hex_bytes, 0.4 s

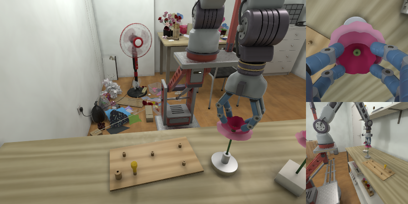R 243 320 394, 2 100 -4, 75 -4 -66, 36, tips 19 -25 147, 18 27 147, -18 27 147, -18 -27 146. Base. Camera 1327, -1 54 84, 100 1 0

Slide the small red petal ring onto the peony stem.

7FF7FE822800800800AFA8027CC80680084780B80083F8098007D5805800800800
